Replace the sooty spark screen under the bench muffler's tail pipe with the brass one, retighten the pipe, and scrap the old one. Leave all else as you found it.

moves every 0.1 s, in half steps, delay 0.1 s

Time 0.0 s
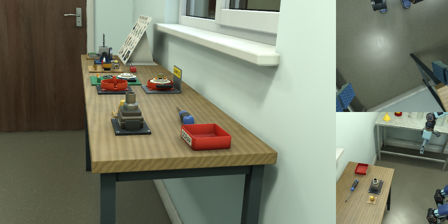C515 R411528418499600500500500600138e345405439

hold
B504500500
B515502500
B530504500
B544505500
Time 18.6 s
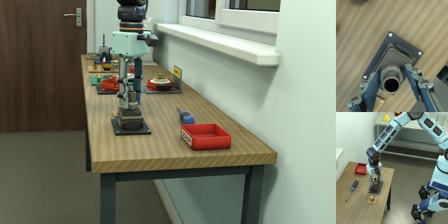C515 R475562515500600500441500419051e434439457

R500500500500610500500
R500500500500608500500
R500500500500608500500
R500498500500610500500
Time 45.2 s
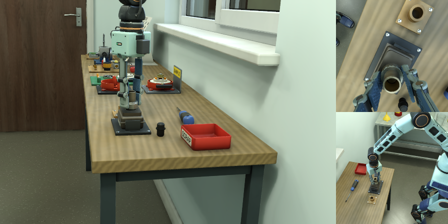C515 R474562515499600500567500574038e420430485

R500504498500614498500
R500504498501612498500
R500504500502612500500
R500504500500616500500
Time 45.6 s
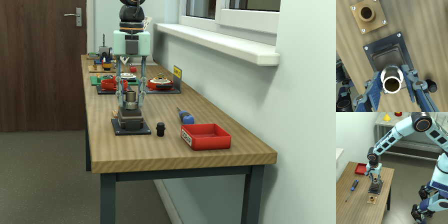C515 R474562515499600500600501500038e416431491

R500504500500612500500
R500504500500610500500
R500504500500600500500
R500504500500584500500
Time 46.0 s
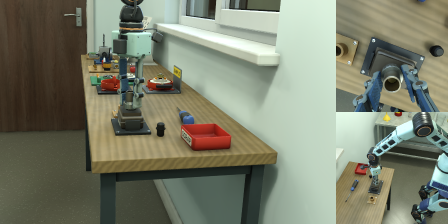C515 R474562515500600500575500434038e412432499

R500504500500552500500
hold
hold
hold
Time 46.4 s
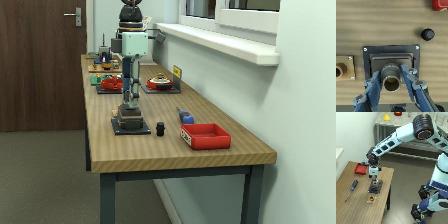C515 R474562515500600500544500410038e410433503

R500504500500500500512
R500504500500498500500
R500502500500494500500
R500498500500486500500
R500498500500466500500
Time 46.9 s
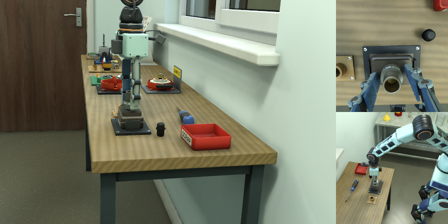C515 R475563515500600500545500411051e410434503

R500500500500440500500
R500500500500414500500
R500500500500398500500
R502500500500390500500
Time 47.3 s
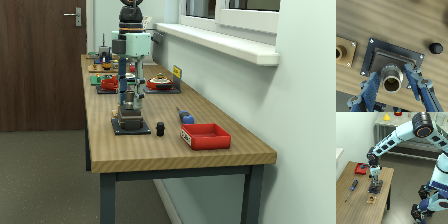C515 R474563515500600500578500437051e412432499

R502500500498390500500
R500500500500386500500
R500500500500390500500
R500500500500390500500e521496460
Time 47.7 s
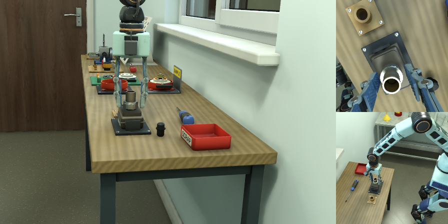C515 R475563515500600500599500515051e416431492

R500500500500390500500
R500500500500390500500
R500500500498388500500
R500500500498390500500
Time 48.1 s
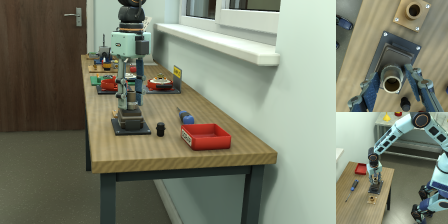C515 R475562515500600500555500583051e420430484

R500500500500390500500
R500500498500390500500
R500500498500390500500
R500500500498390500500
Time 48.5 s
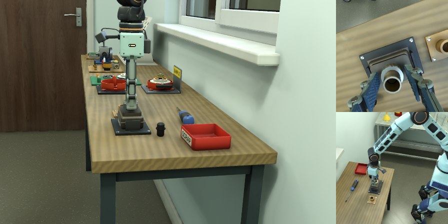C515 R475562515500600500475500597051e424431477

R500500500498390500500
R500500500498388500500
R500500500500390502500
R500500500500392502500e523518459
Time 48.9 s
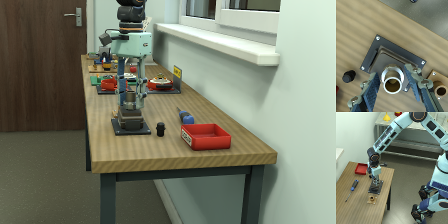C515 R475562515500600500411501546051e428433470

R500500500500388500500
R500500500500388500500
R498502500498390500500
R500502500498388500500
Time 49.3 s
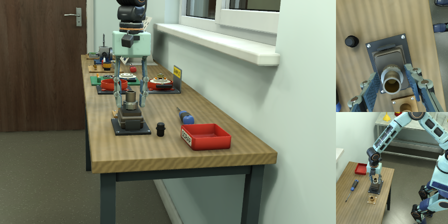C515 R475562515500600500406500467051e432436461

R500500500500390500500
R500500500500390500500
R500500500500388500500
R500500500500388500500e518528467
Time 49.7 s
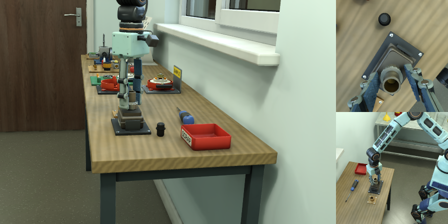C515 R475562515500600500452500412051e435440455

R500500500500390500500
R500502500498404500500
R500500500498428500476
R500500500500456500500
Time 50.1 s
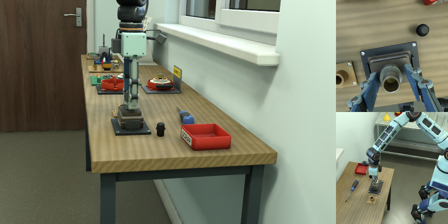C515 R475562515500600500538500407051e439446449

R500500500500480502500
hold
R501500498500500500500
hold
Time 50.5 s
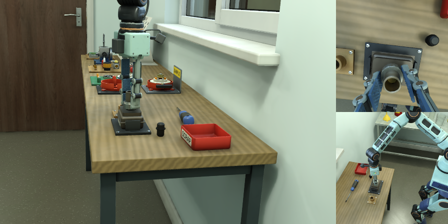C515 R475562516499600500557500418039e439447448

hold
hold
hold
R502500500500534500500
R502500500500568500500
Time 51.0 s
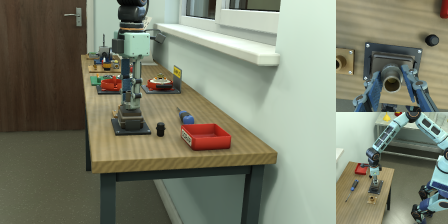C515 R475562515500600500557500418038e439447448

R501500498500594498500e490480517
R501500498500606498500
R501500498501612498500
R501500498500612498500
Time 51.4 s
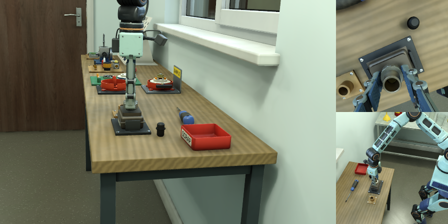C515 R474562516500600500497500400038e438444452

R501500498500614500500
R501500498502614500500
R501500498500614498500
R501500498500612498500
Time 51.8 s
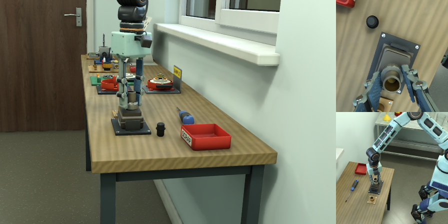C515 R474562516499600500424500435039e434438458

R501500496500614498500
R501500496500612498500
R501500496500612498500
R501500496500612498500
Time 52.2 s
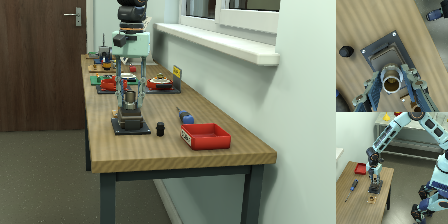C515 R475562515499600500401499513038e430434466

R501500496500614498500
R499500496500614498500
R499500496500612500500
R499500496500612500500e483494531
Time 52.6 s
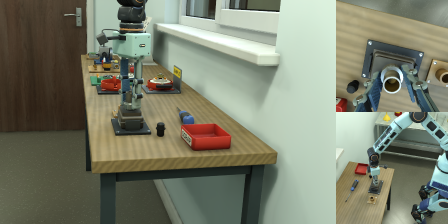C515 R475562515500600501443499582038e426432473

R499500496500614500500
R499500496500614500500
R500500498500612500500
R500500498500614500500
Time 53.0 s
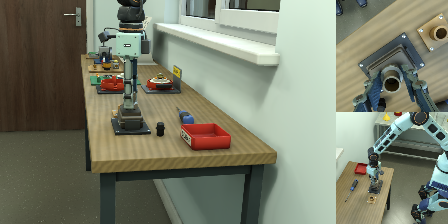C515 R475562515500600500511500599038e422430480

R500500498502612500500
R498500499502612500500
R498500499500612500500
R498500499500612500500
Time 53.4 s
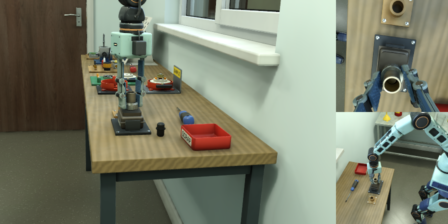C515 R475563515500600500587500549038e418430488

R500500500500610500500
R500500500500612500500
R500500500500610500500
R500500500500608500500
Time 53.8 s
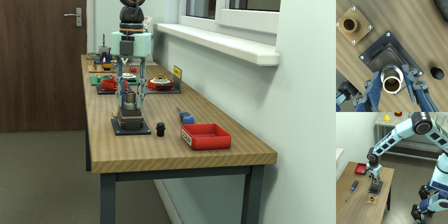C515 R474563515499600500595500468038e414432496

R500500500500598500500e485506524
R500500500500582500500
R500500500500548500500
hold
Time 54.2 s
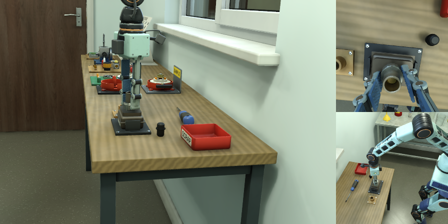C515 R474563515499600500550500413038e411433502

hold
hold
R500500500500498500512
hold
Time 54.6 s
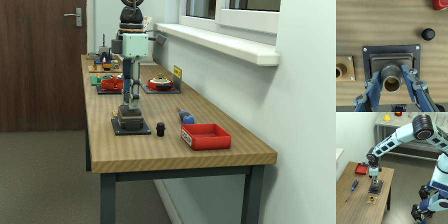C515 R474563515500600500543500410038e411434502

R500500500500494500500
R500500500500486500500
R500500500500464500500
R500500500500440500500
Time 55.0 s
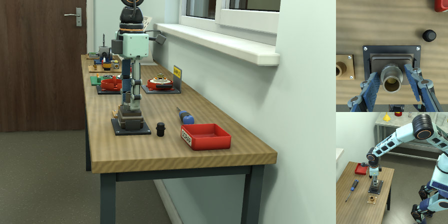C515 R474563515500600500548500412051e411434502

R500500500500414500500
R502500500500398500500
R502500500500390500500
R500500500500390500500
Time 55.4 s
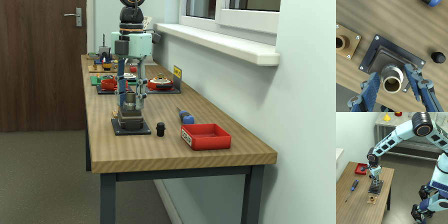C515 R475563515500600500589500454051e414432497

R500498500500388500500
R500498500500388500500
R500500500500388500500
R500502498500388500500
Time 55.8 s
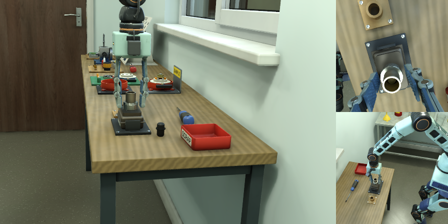C515 R475562515500600500594500535051e417431490

R500500498500390500500
R500500500500388500500
R500500500498388500500
R500500500498388500500e521506462
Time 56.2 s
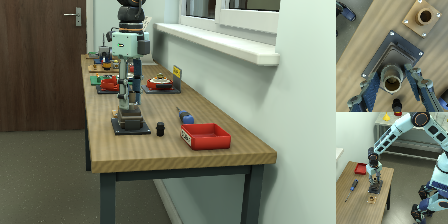C515 R475563515500600500547500588051e421430482

R500500500500390500500
R500500500500388500500
R500502500500390500500
R500502500498390500500
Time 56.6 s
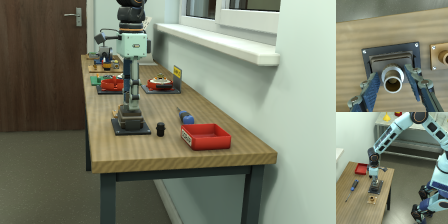C515 R475562515500600500465500594051e425431474

R500500498498388500500
R500500500500388500500
R500500500500390502500
R500500500498388500500
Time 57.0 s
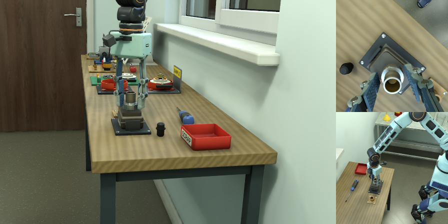C515 R475563515500600500404500528051e429434467

R500500500498388500500
R498500500500388500500
R502502500500390500500e521524462
R500502500500390500500
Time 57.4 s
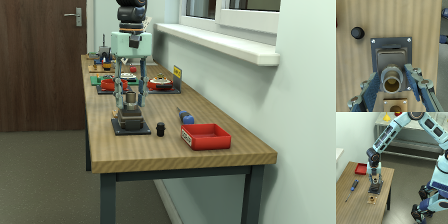C515 R475562515500600500415500447051e433437460

R500500500500388500500
R500500500498390500500
R500502500498390500500
R500502500500392500500
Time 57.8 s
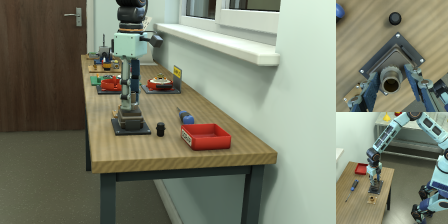C515 R475562515500600500481500402051e437442453

R500500500500408500500
R500500500500426500476
R500500500500454500500
R498500499500480500500
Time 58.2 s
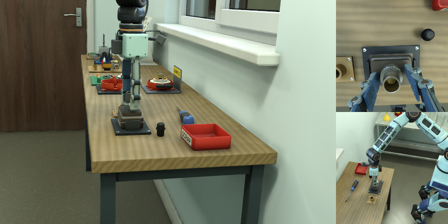C515 R475562515500600500549500413048e439447448

R500500498498494500500
hold
hold
R500500498500532500500e499498502
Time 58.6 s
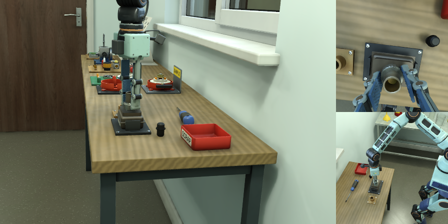C515 R475562516500600500557500418039e440447448

R501500498500566500500
R501500498500590500500
R501500498500606500500
R501500498500612500500
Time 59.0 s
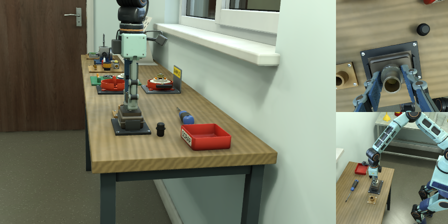C515 R475562516500600500521500402038e438445450

R501500496500614500500
R501500496501614498500
R501500496500616498500
R501500496500612498500e484480527
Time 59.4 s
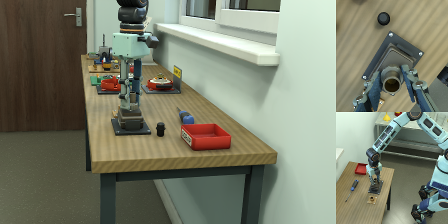C515 R475563515500600500441500419038e435440457

R501500496500614498500
R501500496501614498500
R499500496501614498500
R499500496500614498500
